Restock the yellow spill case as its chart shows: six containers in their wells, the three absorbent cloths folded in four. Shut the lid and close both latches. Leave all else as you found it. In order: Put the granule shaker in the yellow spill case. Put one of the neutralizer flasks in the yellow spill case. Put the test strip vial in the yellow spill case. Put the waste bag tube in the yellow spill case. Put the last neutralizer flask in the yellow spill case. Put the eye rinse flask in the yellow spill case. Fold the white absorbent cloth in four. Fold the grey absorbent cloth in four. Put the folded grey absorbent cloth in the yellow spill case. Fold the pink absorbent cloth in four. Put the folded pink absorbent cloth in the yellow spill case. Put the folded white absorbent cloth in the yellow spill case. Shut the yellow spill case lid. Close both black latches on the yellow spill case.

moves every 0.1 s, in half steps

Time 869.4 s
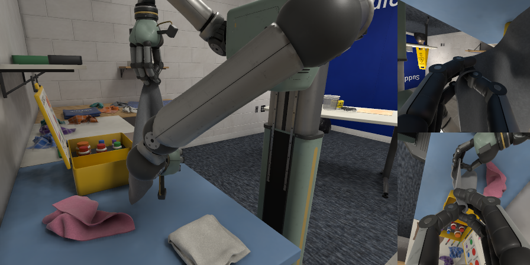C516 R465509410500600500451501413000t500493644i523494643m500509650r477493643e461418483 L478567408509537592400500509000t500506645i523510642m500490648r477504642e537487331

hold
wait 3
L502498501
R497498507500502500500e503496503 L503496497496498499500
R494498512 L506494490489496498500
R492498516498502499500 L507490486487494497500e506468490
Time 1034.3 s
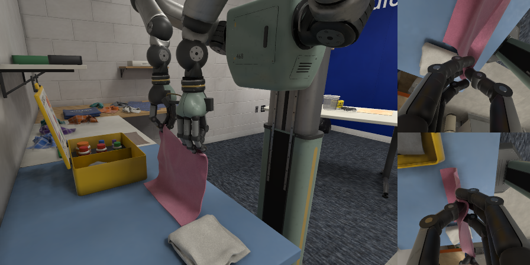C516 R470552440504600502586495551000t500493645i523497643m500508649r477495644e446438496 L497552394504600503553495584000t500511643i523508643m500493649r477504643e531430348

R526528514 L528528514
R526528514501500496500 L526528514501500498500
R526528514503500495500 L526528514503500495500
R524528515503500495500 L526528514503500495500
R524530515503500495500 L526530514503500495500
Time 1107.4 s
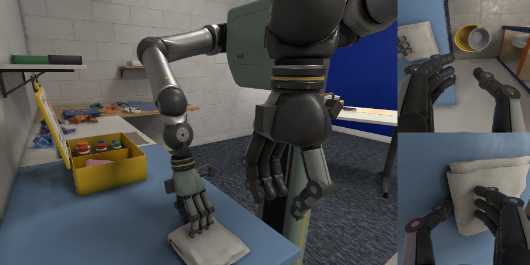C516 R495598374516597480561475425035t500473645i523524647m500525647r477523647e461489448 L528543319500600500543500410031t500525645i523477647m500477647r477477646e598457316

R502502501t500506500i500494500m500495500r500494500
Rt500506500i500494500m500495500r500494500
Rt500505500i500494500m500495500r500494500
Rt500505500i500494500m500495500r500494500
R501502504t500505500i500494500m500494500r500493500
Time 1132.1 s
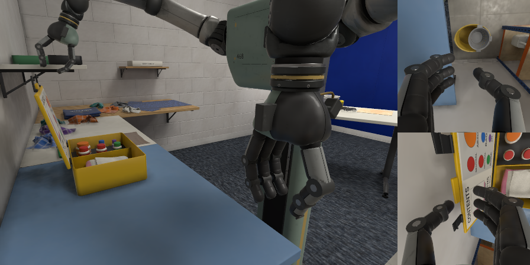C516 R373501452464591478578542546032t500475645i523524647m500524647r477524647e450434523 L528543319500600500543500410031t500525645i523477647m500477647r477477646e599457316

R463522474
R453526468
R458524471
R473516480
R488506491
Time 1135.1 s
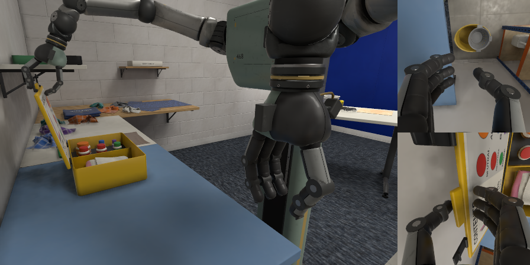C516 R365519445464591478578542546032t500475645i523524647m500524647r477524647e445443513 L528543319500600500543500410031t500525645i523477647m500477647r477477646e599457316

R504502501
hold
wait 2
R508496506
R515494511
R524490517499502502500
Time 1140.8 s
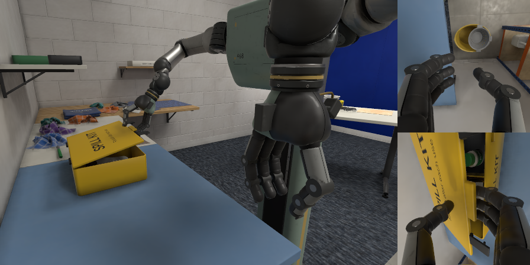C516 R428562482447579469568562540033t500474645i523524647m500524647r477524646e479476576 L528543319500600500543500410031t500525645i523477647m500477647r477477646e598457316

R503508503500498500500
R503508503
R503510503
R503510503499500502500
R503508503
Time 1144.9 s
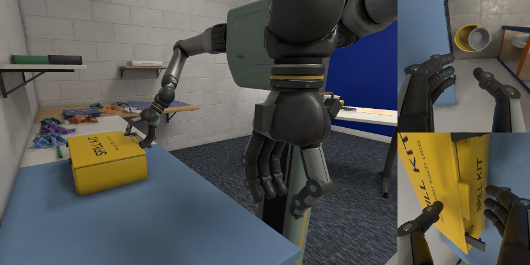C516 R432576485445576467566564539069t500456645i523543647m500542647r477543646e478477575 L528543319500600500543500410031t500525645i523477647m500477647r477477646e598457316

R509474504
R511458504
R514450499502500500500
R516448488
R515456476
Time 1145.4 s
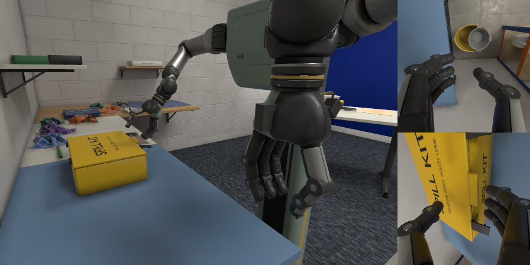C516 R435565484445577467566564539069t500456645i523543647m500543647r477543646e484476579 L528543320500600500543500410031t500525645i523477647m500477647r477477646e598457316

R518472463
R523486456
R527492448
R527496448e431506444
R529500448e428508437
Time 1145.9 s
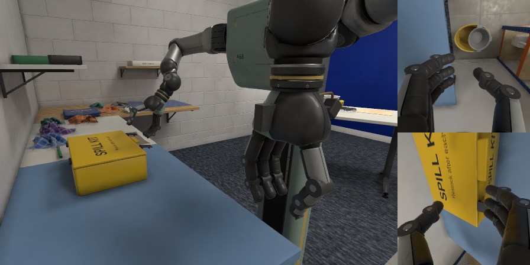C516 R440561472445577467566564539069t500456645i523543647m500543647r477543646e470476569 L528543319500600500543500410031t500525645i523477647m500477647r477477646e598457316

R528504452e430504430
R517508465
R512514481
R509512494
hold
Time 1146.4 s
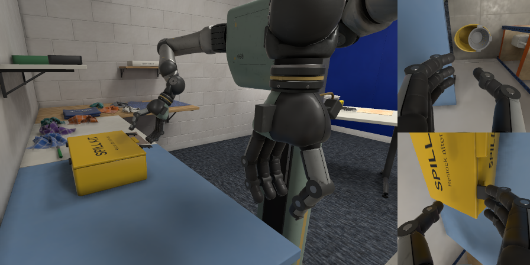C516 R444563463445577468566564539069t500456645i523543647m500543647r477543646e459478558 L528543319500600500543500410031t500525645i523477647m500477647r477477646e598457316

hold
hold
hold
hold
R500498502
R499500502
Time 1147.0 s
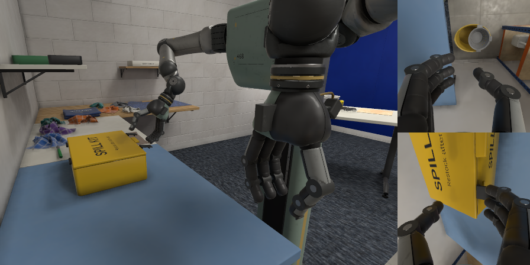C516 R444563463445577467566564539069t500456645i523543647m500543647r477543646e459478558 L528543319500600500543500410031t500525645i523477647m500477647r477477646e598457316

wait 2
R502498501
hold
R502500501
R503506503
R503510503
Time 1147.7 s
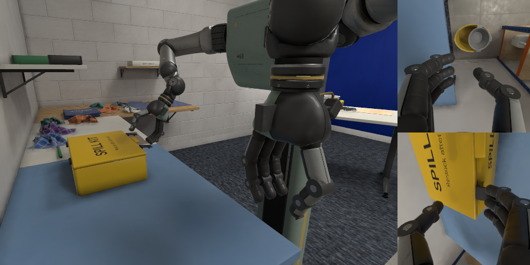C516 R444564464445577468566564539069t500456645i523543647m500543647r477543646e459478558 L528543319500600500543500410031t500525645i523477647m500477647r477477646e598457316

R503510503
R503508503
R503508505
R503510503
R501510504
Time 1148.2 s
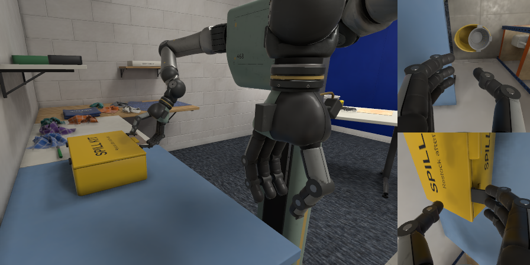C516 R445567464445577468566564540069t500456645i523543647m500543647r477543646e461480559 L528543319500600500543500410031t500525645i523477647m500477647r477477646e598457316

R500510502498500500500
R502510501
R502510501
R502510501
R500510500
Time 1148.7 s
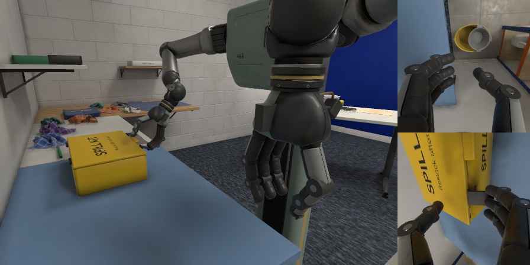C516 R445570464445577467566564539069t500456645i523543647m500543647r477543646e461481560 L528543319500600500543500410031t500525645i523477647m500477647r477477646e598457316

R498508499
R498508499
R500510500
R500510500
R498508499
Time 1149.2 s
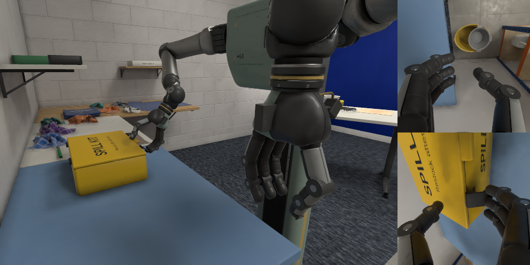C516 R444573464445577467566564539069t500456645i523543647m500543647r477543646e461483559 L528543319500600500543500410031t500525645i523477647m500477647r477477646e598457316

R496508499
R495508497
R497508497
R495508497
R496506499
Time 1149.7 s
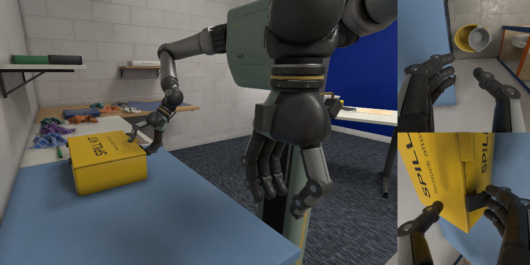C516 R442575463445577467566564539069t500456645i523543647m500543647r477543646e459484557 L528543319500600500543500410031t500525645i523477647m500477647r477477646e598457316

R498504499
R498502500
R498502500
R498502500
R498502499
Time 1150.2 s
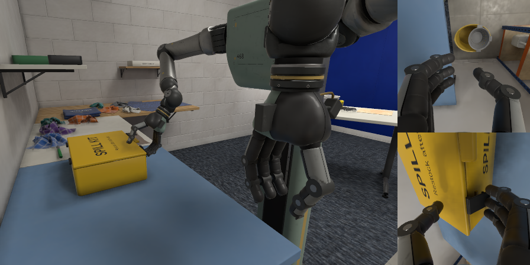C516 R441576462445577467566564539069t500456645i523543647m500543647r477543646e459484557 L528543319500600500543500410031t500525645i523477647m500477647r477477646e598457316

hold
R498500500
R498502500
R498502499
hold
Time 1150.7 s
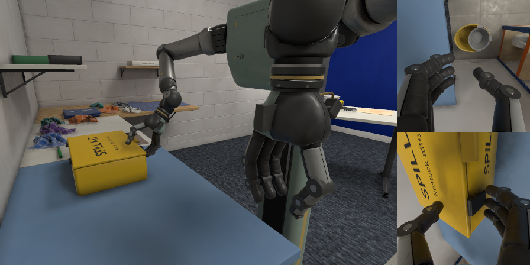C516 R440577462445577467566564539069t500456645i523543647m500543647r477543646e458484556 L528543319500600500543500410031t500525645i523477647m500477647r477477646e598457316

R498500499
R498500499
R498500499
hold
hold
hold
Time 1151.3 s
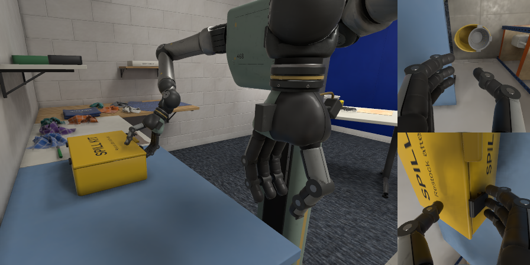C516 R440577461445577467566564539069t500456645i523543647m500543647r477543646e458484555 L528543319500600500543500410031t500525645i523477647m500477647r477477646e598457316

R508498508
R516494515
R518488525
R513482536
R498476546
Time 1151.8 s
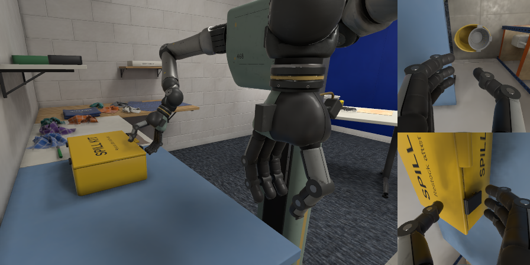C516 R442575466445577467566564539069t500456645i523543647m500543647r477543646e462483561 L528543319500600500543500410031t500525645i523477647m500477647r477477646e598457316

R483470549
R475466549
R473466550
R475468549
R473470550
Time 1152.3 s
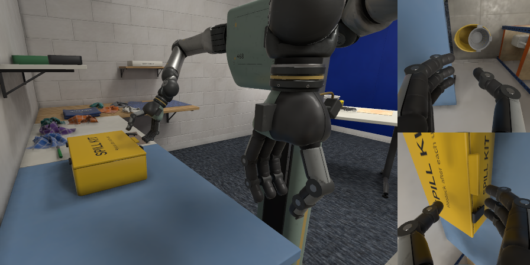C516 R436566479445576467566564539069t500456645i523543647m500543647r477543646e478476575 L528543319500600500543500410031t500525645i523477647m500477647r477477646e598457316

R471474552
R471478552
R470484554
R468490555
R467496553
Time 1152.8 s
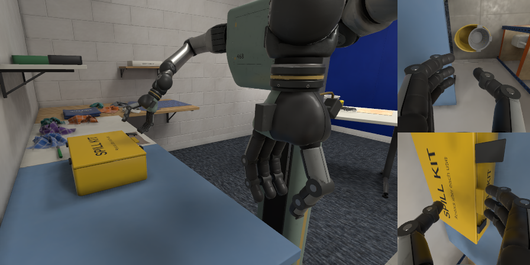C516 R428562493445577467566564539069t500456645i523543647m500543647r477543646e492473583 L528543319500600500543500410031t500525645i523477647m500477647r477477646e598457316

R469498552
R473500550
R477502542e520500508
R482506529e509504504
R490510519
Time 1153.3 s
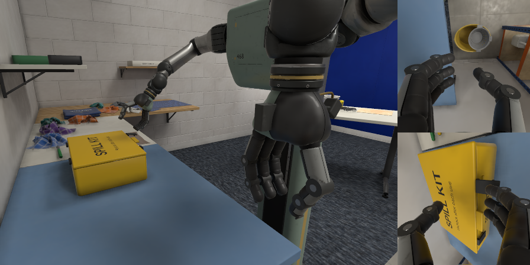C516 R420562505445577467566564539069t500456645i523543647m500543647r477543646e498472586 L528543320500600500543500410031t500525645i523477647m500477647r477477646e598457316

R496508509
hold
hold
hold
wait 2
R504498499
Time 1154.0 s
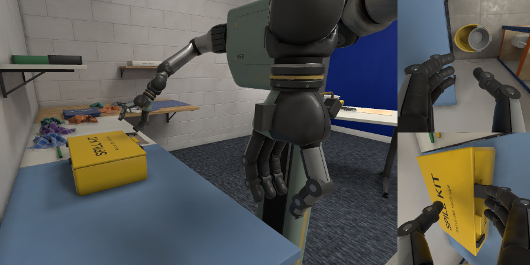C516 R420564506445577467566564539069t500456645i523543647m500543647r477543646e498472586 L528543319500600500543500410031t500525645i523477647m500477647r477477646e598457316

hold
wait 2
R500500502
R500504502
R499508502
R499510502
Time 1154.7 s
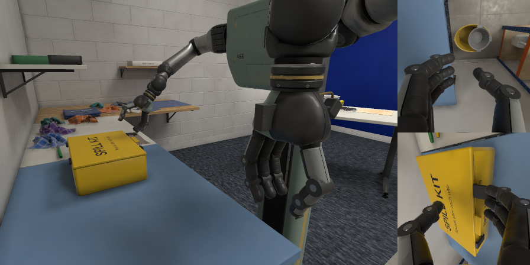C516 R419565506445577467566564539069t500456645i523543647m500543647r477543646e498472585 L528543319500600500543500410031t500525645i523477647m500477647r477477646e598457316

R499510502502500501500
R499508504
R499508502
R500508502
R500508502
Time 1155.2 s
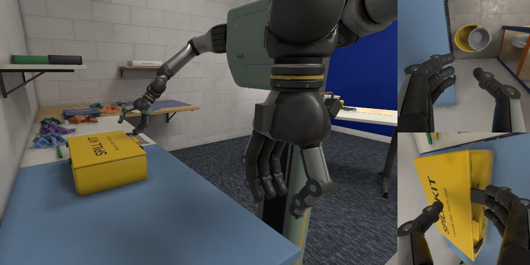C516 R419568507445577468566564540069t500456645i523543647m500543647r477543646e496472585 L528543319500600500543500410031t500525645i523477647m500477647r477477646e598457316

R500508502
R502510500
R502510500
R500510500
R498510500
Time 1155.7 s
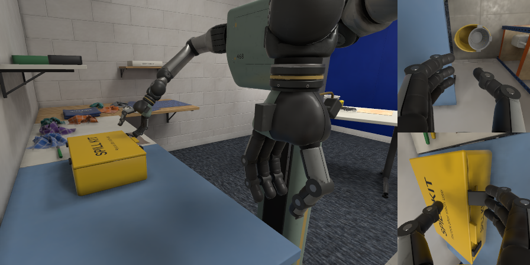C516 R418570507445577468566564540069t500456645i523543647m500543647r477543646e494473584 L528543319500600500543500410031t500525645i523477647m500477647r477477646e598457316

R500510498
R500508498
R498508499
R498508499
R497508497
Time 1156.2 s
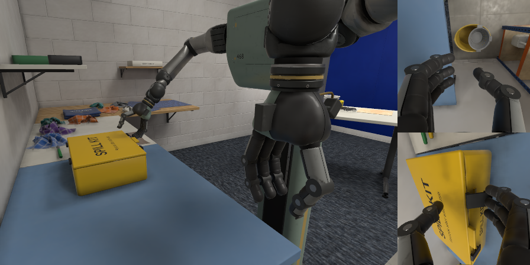C516 R418573506445577468566564540069t500456645i523543647m500543647r477543646e491473583 L528543319500600500543500410031t500525645i523477647m500477647r477477646e598457316

R495506497
R495506497
R495506497
R497506497
R498504499
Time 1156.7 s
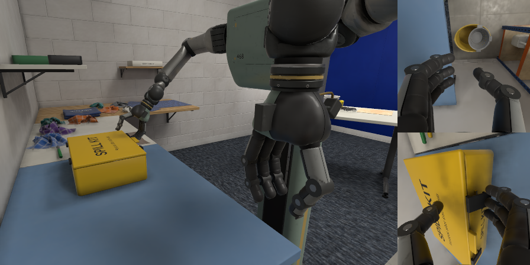C516 R416576505445577468566564540069t500456645i523543647m500543647r477543646e488474581 L528543319500600500543500410031t500525645i523477647m500477647r477477646e598457316

R498502499
R498502499
hold
R500500498
R500500498
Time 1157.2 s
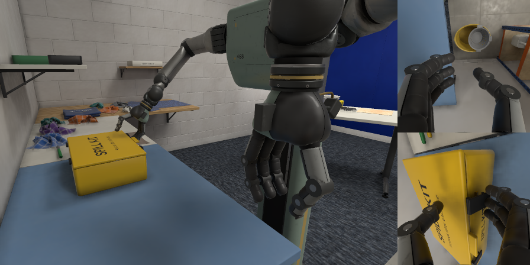C516 R415576505445577468566564540069t500456645i523543647m500543647r477543646e487474581 L528543319500600500543500410031t500525645i523477647m500477647r477477646e598457316

R498502499
R498502499
R498500499
R498500499
hold
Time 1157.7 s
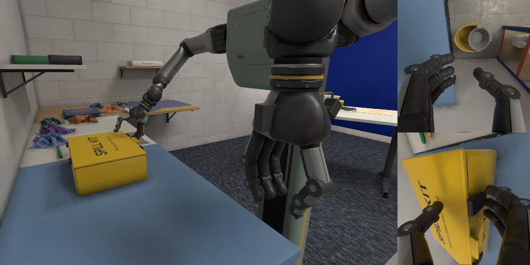C516 R414577504445577468566564540069t500456645i523543647m500543647r477543646e486475580 L528543319500600500543500410031t500525645i523477647m500477647r477477646e598457316

R500500498
R500500498
hold
R500498500
hold
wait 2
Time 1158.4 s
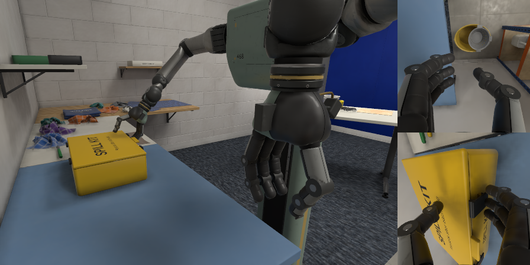C516 R413577504444577468566564540069t500456645i523543647m500543647r477543646e485475580 L528543319500600500543500410031t500525645i523477647m500477647r477477646e598457316

R509494504498500500500t500496500i500503500m500503500r500503500 Lt500503500i500497500m500497500r500496500
R519486510t500493500i500507500m500507500r500507500 Lt500507500i500493500m500493500r500493500
R529476518t500490500i500510500m500510500r500510500 Lt500510500i500490500m500490500r500490500
R534468521500500498500t500489500i500511500m500511500r500511500 Lt500511500i500489500m500489500r500489500
R534454523503500493500t500488500i500511500m500511500r500511500e554490522 Lt500512500i500489500m500488500r500489500
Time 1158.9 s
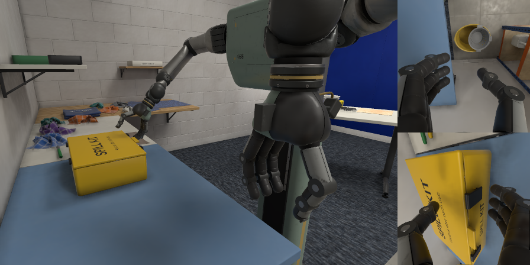C516 R419573507445577467566564539088t500447645i523553647m500552647r477552647e492473583 L528543320500600500543500410048t500534645i523467647m500468647r477467647e598457316

R529442520506500490500t500491500m500508500r500508500e553496523 Lt500511500i500490500m500489500r500490500
R521436518507500488500 Lm500493500r500493500
R517434519509500486500
R514430517508500484500
R514428517508500484500
